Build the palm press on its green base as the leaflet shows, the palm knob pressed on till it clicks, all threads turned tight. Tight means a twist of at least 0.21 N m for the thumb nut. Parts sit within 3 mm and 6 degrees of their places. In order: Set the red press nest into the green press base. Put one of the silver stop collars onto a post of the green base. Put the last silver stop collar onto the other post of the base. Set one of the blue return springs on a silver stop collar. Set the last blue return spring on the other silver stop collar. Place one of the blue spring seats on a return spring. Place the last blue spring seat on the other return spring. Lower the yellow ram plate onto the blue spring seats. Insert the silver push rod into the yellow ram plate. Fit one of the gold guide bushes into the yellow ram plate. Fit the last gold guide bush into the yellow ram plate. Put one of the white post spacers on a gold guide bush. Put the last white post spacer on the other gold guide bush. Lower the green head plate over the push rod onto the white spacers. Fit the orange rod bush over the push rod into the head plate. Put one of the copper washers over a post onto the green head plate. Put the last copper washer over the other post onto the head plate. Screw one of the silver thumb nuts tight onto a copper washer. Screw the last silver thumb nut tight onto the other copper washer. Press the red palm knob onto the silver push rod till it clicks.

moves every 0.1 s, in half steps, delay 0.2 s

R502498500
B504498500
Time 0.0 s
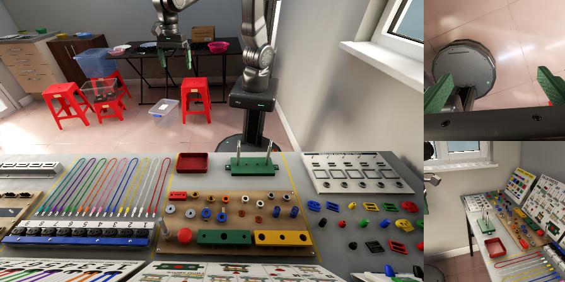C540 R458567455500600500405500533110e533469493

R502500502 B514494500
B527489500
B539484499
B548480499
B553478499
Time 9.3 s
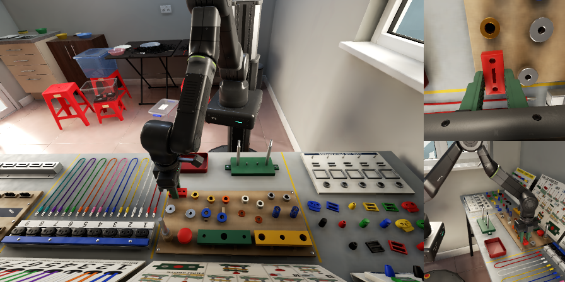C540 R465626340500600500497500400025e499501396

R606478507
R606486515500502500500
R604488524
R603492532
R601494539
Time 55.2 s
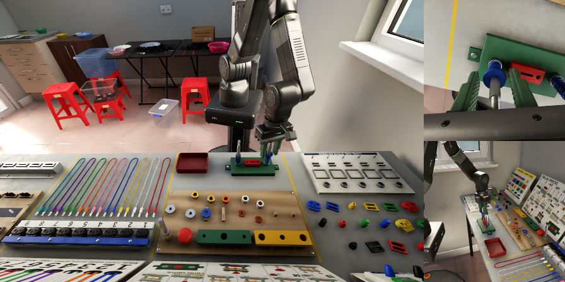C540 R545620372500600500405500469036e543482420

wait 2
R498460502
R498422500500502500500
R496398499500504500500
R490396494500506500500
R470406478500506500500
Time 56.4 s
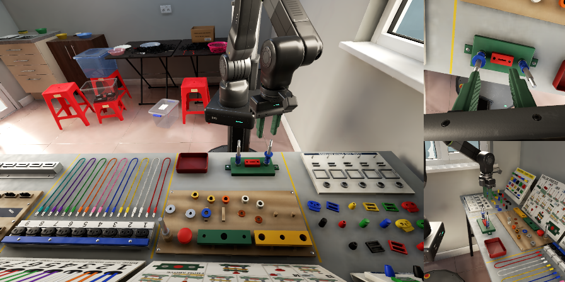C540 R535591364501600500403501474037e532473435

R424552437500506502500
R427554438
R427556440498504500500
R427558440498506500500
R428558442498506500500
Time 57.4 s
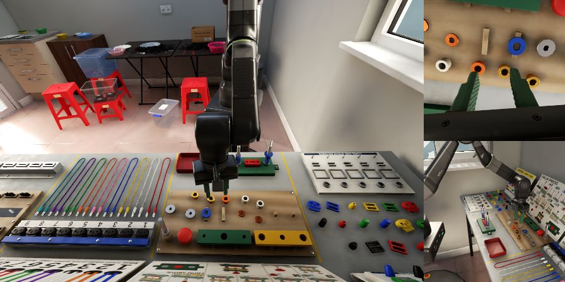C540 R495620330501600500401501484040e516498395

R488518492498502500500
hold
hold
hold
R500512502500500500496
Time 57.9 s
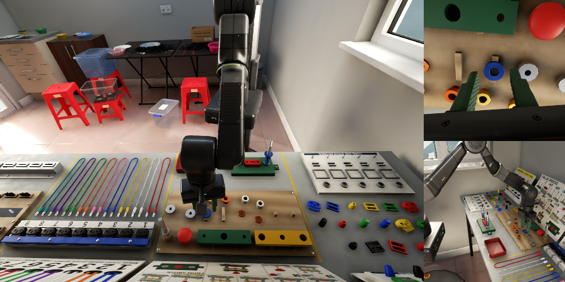C540 R488628325500600500401500486040e512506389

R500522502
R500526502
R500520502
R500510502
R500502502
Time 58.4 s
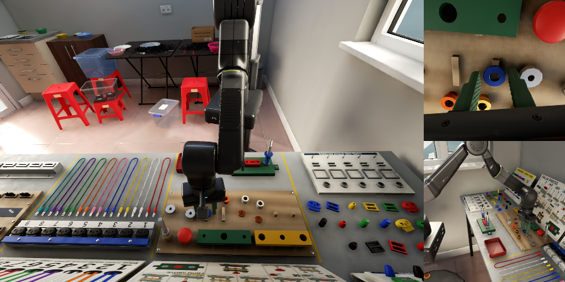C540 R489633325500600500401500486036e512509387

hold
R500500502500500500464
hold
hold
hold
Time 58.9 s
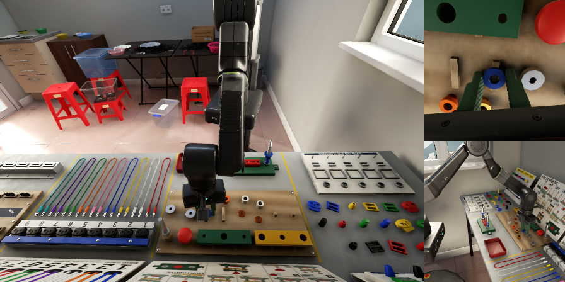C540 R489634325500600500401500486028e512509386

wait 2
R511470514
R525440529
R539424547
R548428561
R554430568
R553434570
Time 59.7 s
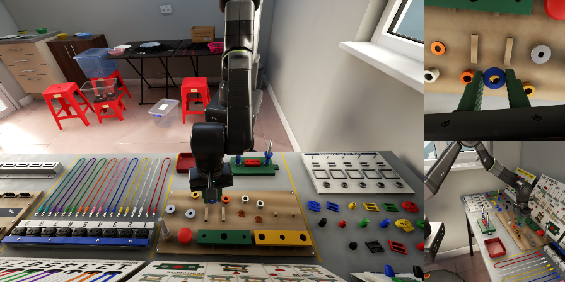C540 R495622332500600499401500486028e515500393

R551436575
R550440579
R547446584
R544452588
R541464591
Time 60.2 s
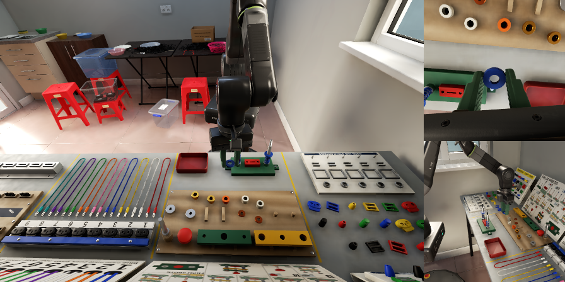C540 R509605352500600499401500486028e523483414

R534480589
R521502567
R509516539
R502514516
hold
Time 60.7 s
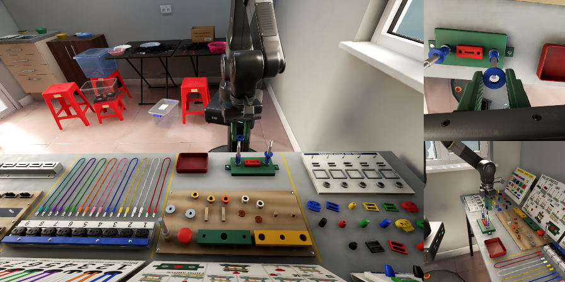C540 R518600372500600500401500486028e526473434

R500500502
hold
R498502502
R498516502
R498532500
R500544500
R500550502
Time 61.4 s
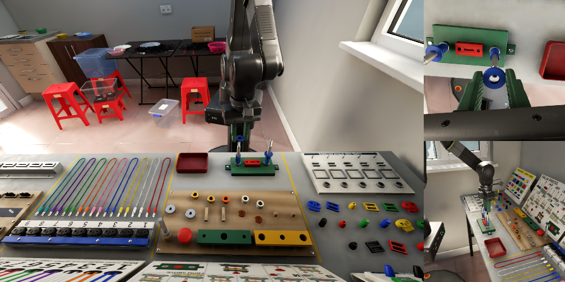C540 R518603374500600500401500486028e527473433

R500552502
R500550502
R500542500
R500530500
R500514502
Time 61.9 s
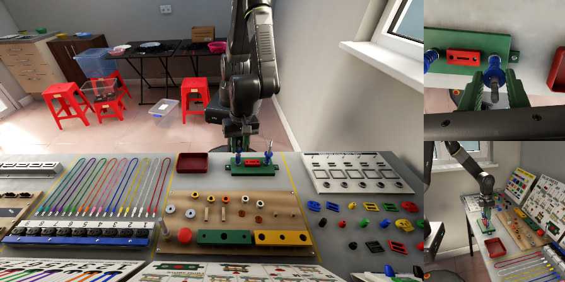C540 R518616373500600500401500486028e528479421

R500504502
hold
hold
R500500502500500500510
R500500502500500500509
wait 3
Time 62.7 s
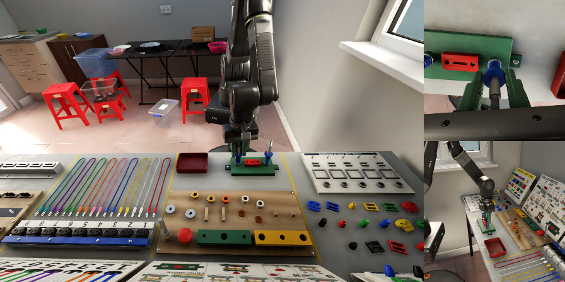C540 R518620373500600500401500486028e529481418

hold
hold
hold
R502476491500490498500
R505458478500480498500
R512464462500472500500
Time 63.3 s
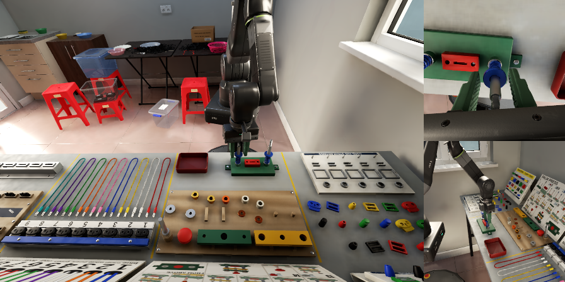C540 R518620373500600500401500485037e529481418

R518480445500466500500
R521492436500464500500
R521498436500464500500
R521502436500464500500
R521504436500464500500
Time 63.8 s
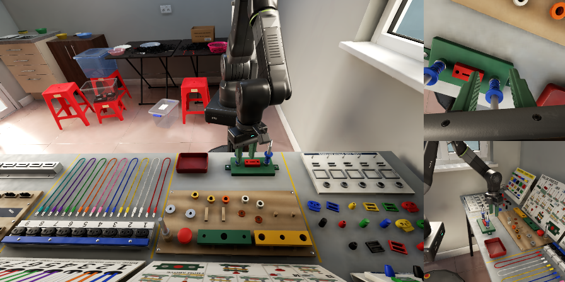C540 R522613360501600500410501457037e530481417

R521506436498464500500
R523508436498464500509
R521510436500464500500
R521512438500464500500
R521512438498464498500
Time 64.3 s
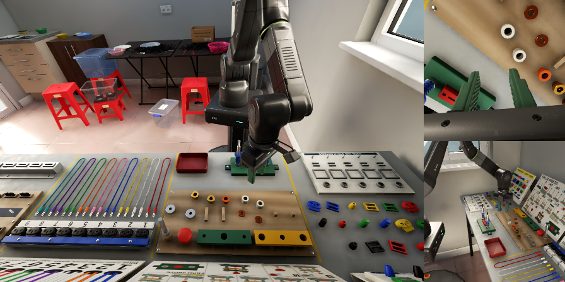C540 R528615342500600501429500429037e533489407

R521512438498464498500
R519514438500464500500
R519514436500464500500
R519516438498464500500
R519516440498464500500
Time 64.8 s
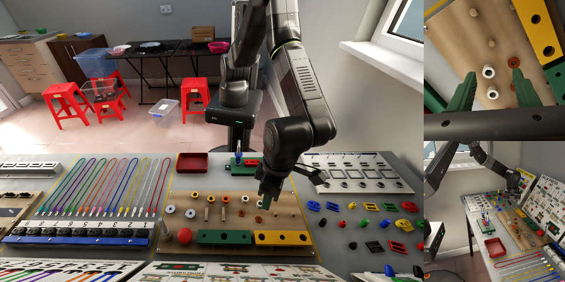C540 R534619324500600501458501409046e536499395

R519518440500464498500
R518520443500466498500
R514520454498472500500
R511516469498478500500
R505508487
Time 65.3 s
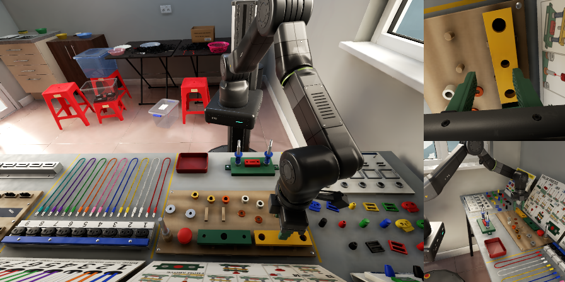C540 R539625308500600501489501401046e540513385

R500500498
hold
hold
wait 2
R497512503
R497526503
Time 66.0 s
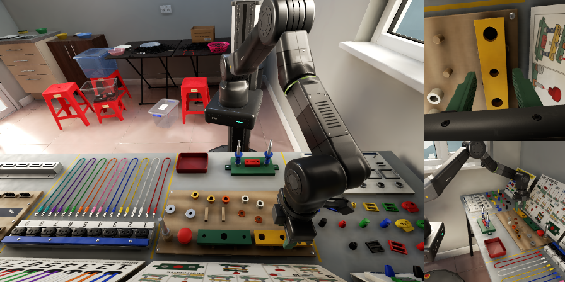C540 R540627305500600500496500400046e541517382

R497532503
R498526502
R498514502
hold
hold
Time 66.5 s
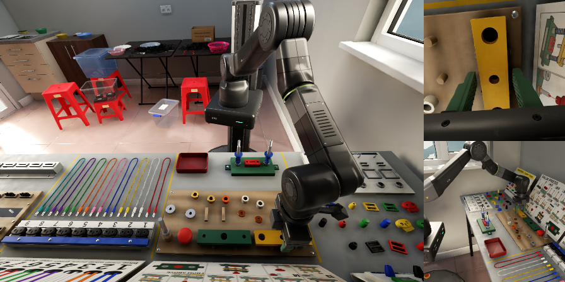C540 R540633305500600501496501400046e541520380

R498498502500498500460
R498498502500498500460
R500498502500500500460
hold
R498498502500500498460
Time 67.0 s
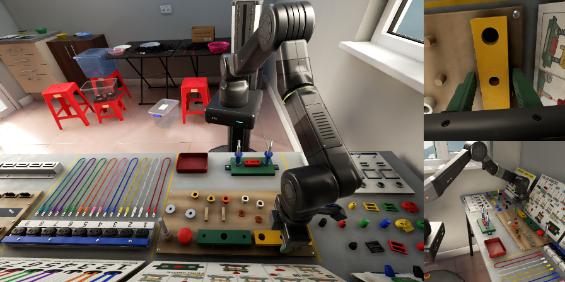C540 R540633305500600501497501400046e541521380

R498498502500500498490
R498498502500500500490
R500498502498500500490
hold
hold
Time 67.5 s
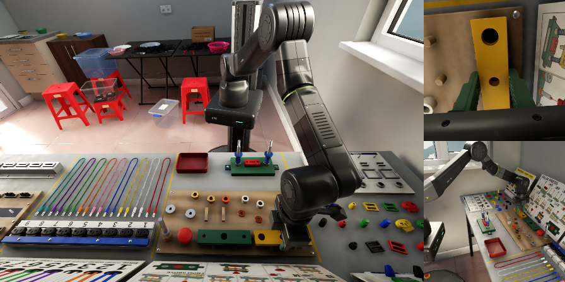C540 R540633305500600501497501400036e541521380

hold
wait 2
R497466515
R495436532500500500500
R490422557
R489428578
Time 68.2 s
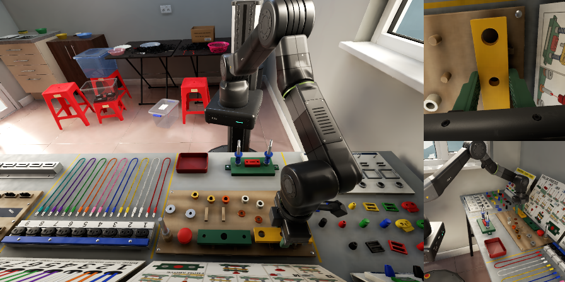C540 R540629307500600500497500400036e541518382

R489434589
R488440593
R486446595
R487450597
R488454601
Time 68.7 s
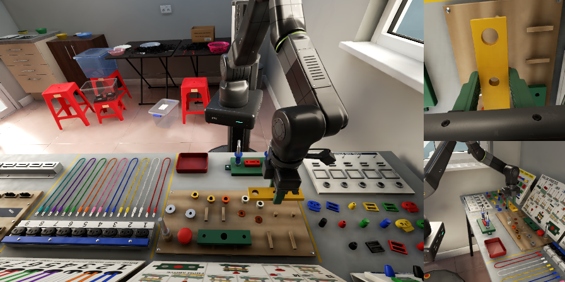C540 R537612328500600500497500400036e538496399

R488456601
R486460603
R486466603
R488476601
R488488593
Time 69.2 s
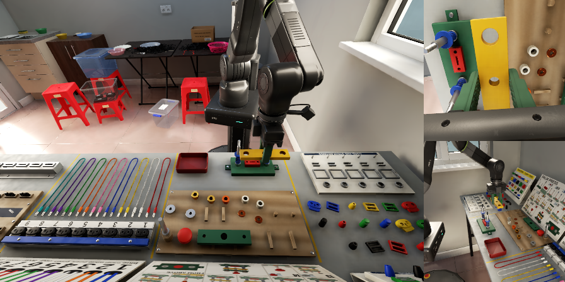C540 R533600355500600500497500400036e534480421

R490504568
R494514538
R498512517
hold
hold
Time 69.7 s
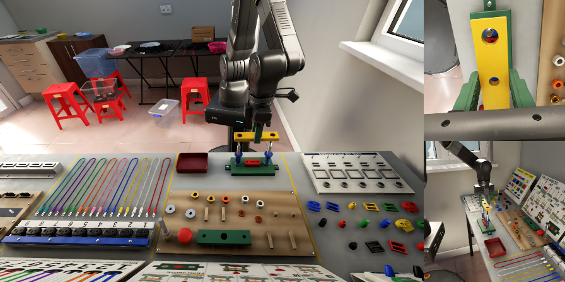C540 R531600373500600500497500400036e532473435

hold
R500516500
R500532500
R500542500
R498546500
R498548502
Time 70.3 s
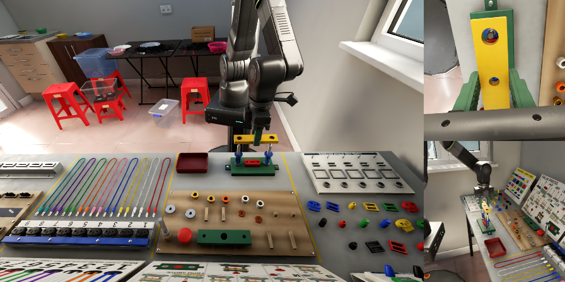C540 R531604373500600500497500400036e532474432

R498546502
R500538502
R500526502
R498512502
R498502502
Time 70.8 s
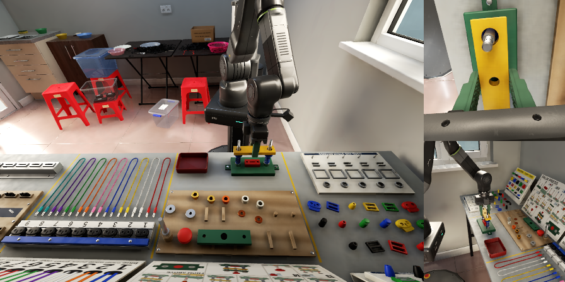C540 R531617373500600500497500400036e535479421

hold
hold
R498500502500500498510
R498500502500500498507
hold
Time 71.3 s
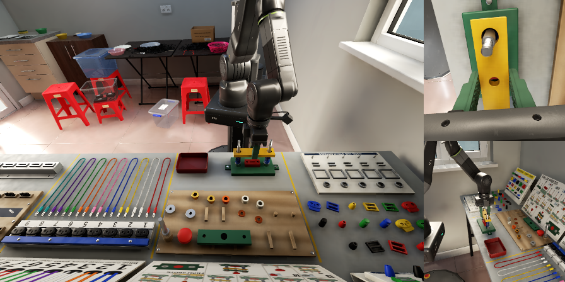C540 R531619373500600500497500400036e536480420

R500500502500500500500
hold
hold
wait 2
R498464500
R496428499
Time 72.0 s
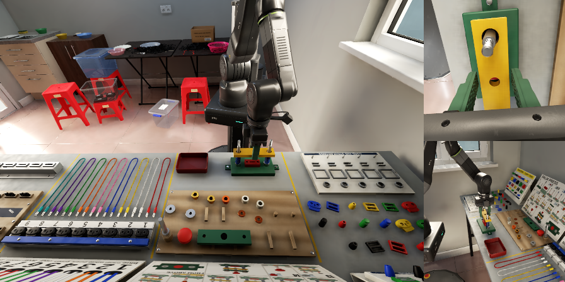C540 R531619373500600500497500400043e536480420

R488406492
R477408480
R457426462
R438450444
R427472432
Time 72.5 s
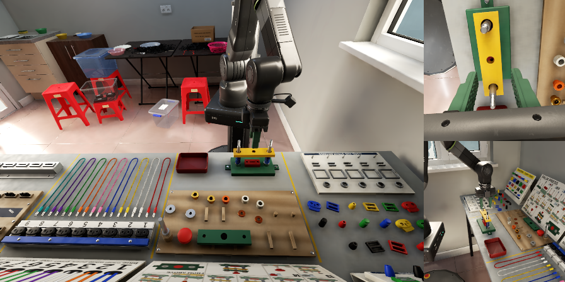C540 R529601371500600500497500400043e531474433

R425488431
R423498431
R423502429500500500483
R423504429
R425508431
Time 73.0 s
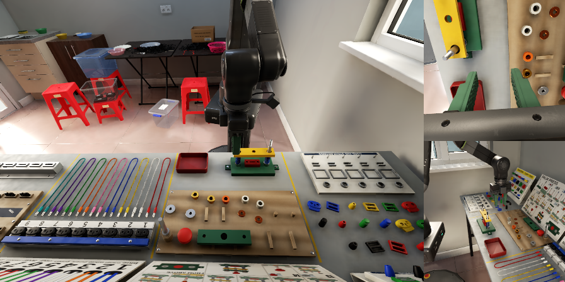C540 R510594353501600500497500400043e523477424

R425510431
R425510431
R423512431
R423514431
R425514431
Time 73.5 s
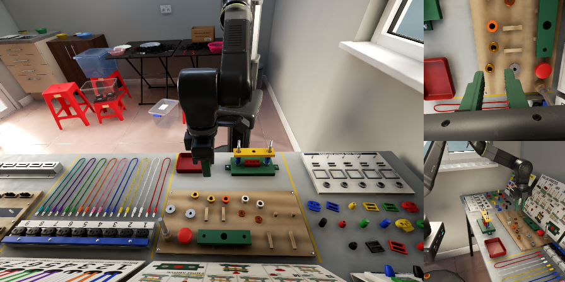C540 R489596333501600501497501400026e514488407

R428516432
R428518434
R434520441
R454520457
R472520474
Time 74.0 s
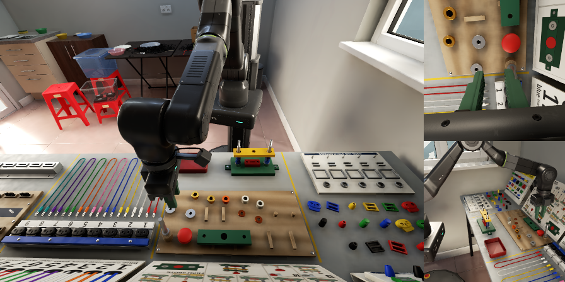C540 R469601314501600501497501400026e503505391

R487512489
hold
hold
hold
hold
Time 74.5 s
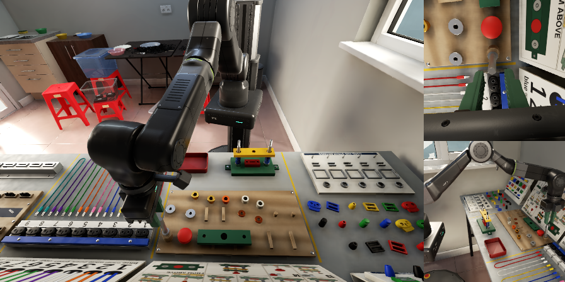C540 R461605307501600501497501400026e499514386

hold
hold
R502498502
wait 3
R501512506
R502526508
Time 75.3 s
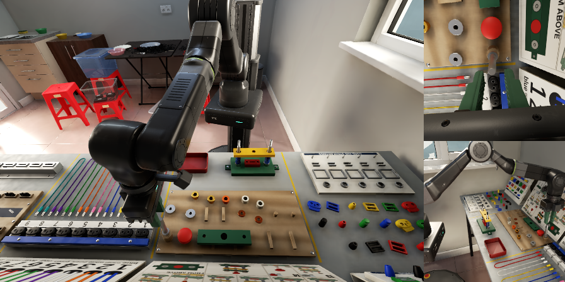C540 R462605307501600500497500400026e499514386

R501532506
R501530504
R501528504
R500524502
R500514502
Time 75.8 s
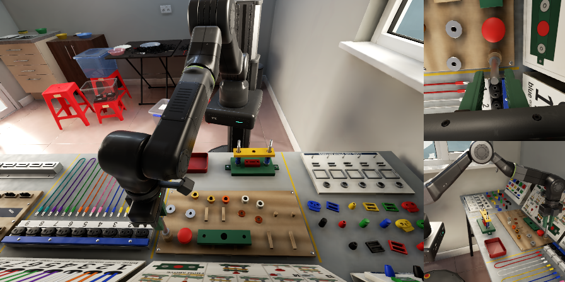C540 R462612308501600500497500400026e499515385

hold
hold
R500496500498500502474
R500498500
R500498502500500500500
hold
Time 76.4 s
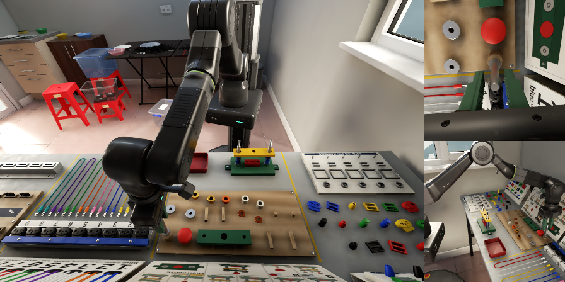C540 R462615308500600500497500400026e499516384

hold
hold
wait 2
R500464502
R502428502
R503400505
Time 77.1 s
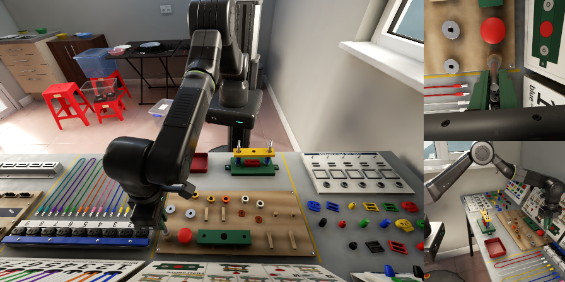C540 R462615308500600500497500400011e498516384

R508394510
R526402525
R546418543
R565444561
R573468572
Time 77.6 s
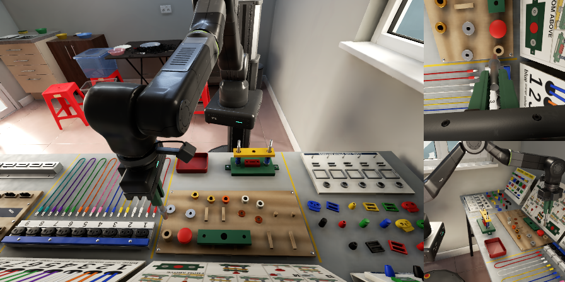C540 R466589312500600500497500400011e501505391

R579486577
R581494576
R581500576
R581502576
R581506578
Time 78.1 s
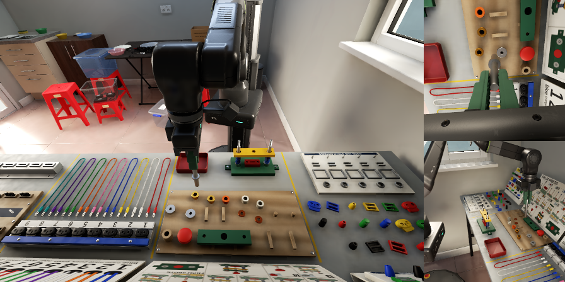C540 R486583331500600500497500400011e512487409

R581508578
R579510577
R579510577
R579512577
R579514577
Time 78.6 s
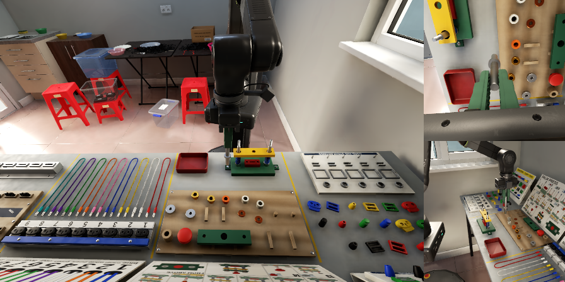C540 R508586351500600500497500400011e522476426

R576516573
R571518568
R553520552
R532520532
R513512513
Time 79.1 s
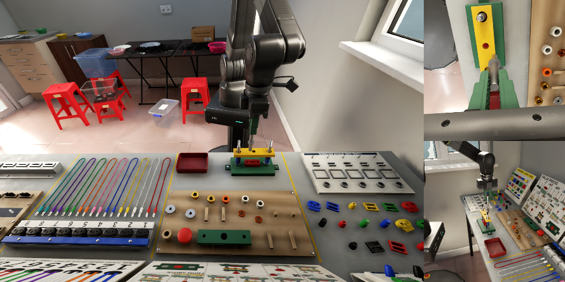C540 R529591371500600500497500400011e529471439

R503504505
hold
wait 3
R498498500
R498500498
R498500500
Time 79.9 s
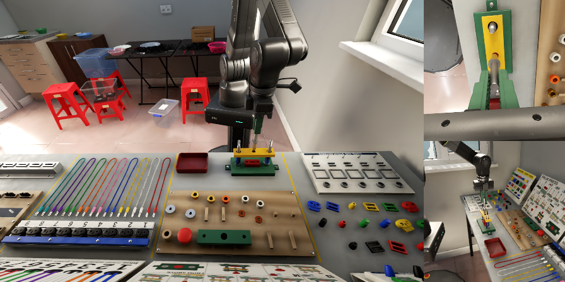C540 R531593373500600500497500400011e530471440

hold
hold
R498510500
R498524500
R498536500
R498540502
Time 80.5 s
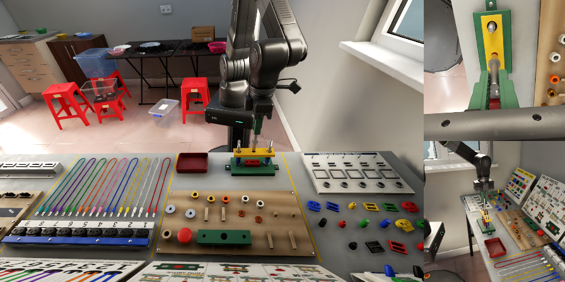C540 R531594373500600500497500400011e530471439

R498534502
R498522502
R498510502
hold
hold
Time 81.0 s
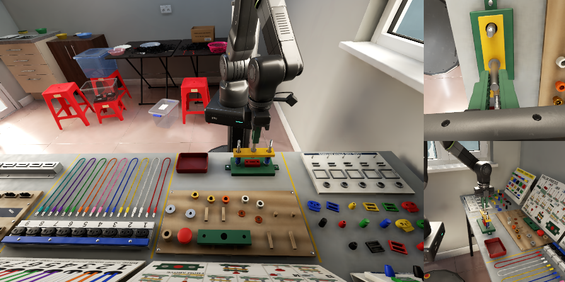C540 R531603373500600500497500400011e532474433

R500500502500500500510
R500500502500500500508
hold
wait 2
R498500500
hold
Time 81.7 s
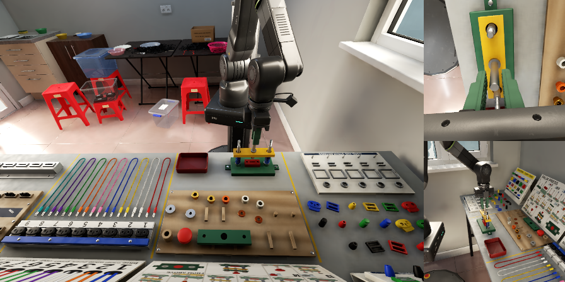C540 R531604373500600500497500400019e532474432

hold
hold
R500472502500510500500
R498444502500520500500
R498430500500528500500
R493432497500534500500
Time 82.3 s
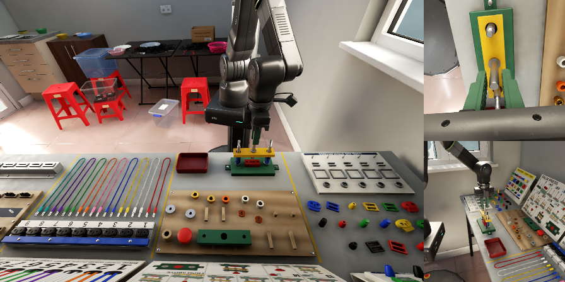C540 R531602373500600500494500400019e532473434

R484440485500536500500
R472454476500536500500
R461486464500536500500
R456514459500534500500
R455532457500534500500
